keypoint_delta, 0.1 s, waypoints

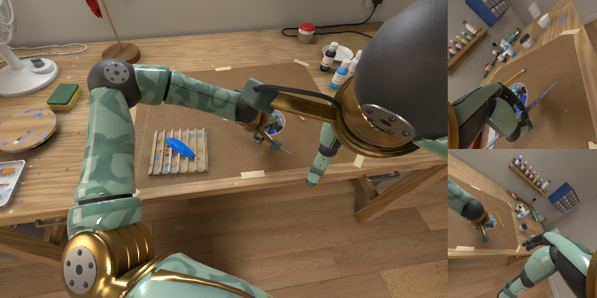R 134 232 165, 0 100 0, 60 0 80, 81, tips 13 -10 103, 18 89 104, 3 90 105. L 105 463 372, 1 100 0, -58 1 -81, 0, tips 15 -31 90, 16 -47 91, 5 -37 57. Camera 492, 0 81 59, 100 0 0

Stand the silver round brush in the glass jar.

R501500500499501500499500500 L491485506500500500500500500t500499500i500501499m500500500
